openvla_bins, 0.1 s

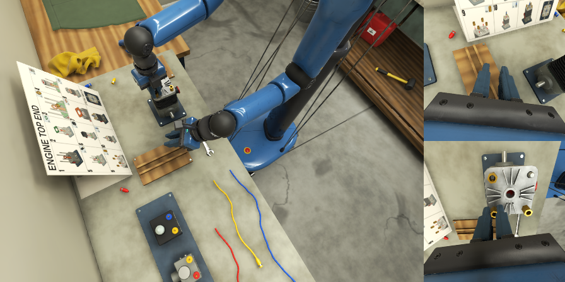R -199 -172 810, -3 40 92, 81 -53 26, 12. L -144 -2 786, -78 21 58, 5 -92 40, 20. Base. Camera 853, 3 -40 -92

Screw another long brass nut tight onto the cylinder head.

128 128 128 127 145 166 19 128 128 128 128 128 128 55 128 128 128
